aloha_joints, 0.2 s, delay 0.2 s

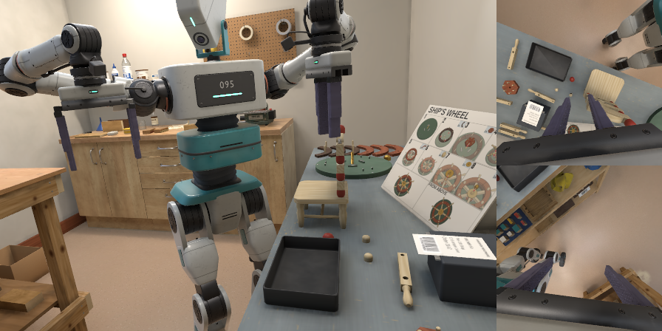R joints 27 106 -6 127 -65 98 -146, 284 -389 246, 0 0 -100, 0 -100 0, 128. L joints 113 13 -98 67 -69 96 -52, 527 65 264, 1 0 -100, -96 27 -1, 43. Torso joints 364. Base. Camera 1086 -444 392, -86 45 -25, 48 87 -9
[1.968, 0.231, -1.718, 1.173, -1.199, 1.669, -0.913, 0.34, 0.474, 1.856, -0.104, 2.215, -1.133, 1.713, -2.549, 1.00, 0.364, 0.000, 0.000, 0.000]

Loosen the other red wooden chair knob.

[2.045, 0.434, -1.598, 1.374, -1.172, 1.821, -1.759, 0.34, 0.468, 1.857, -0.095, 2.215, -1.131, 1.714, -2.548, 1.00, 0.364, 0.000, 0.000, 0.000]
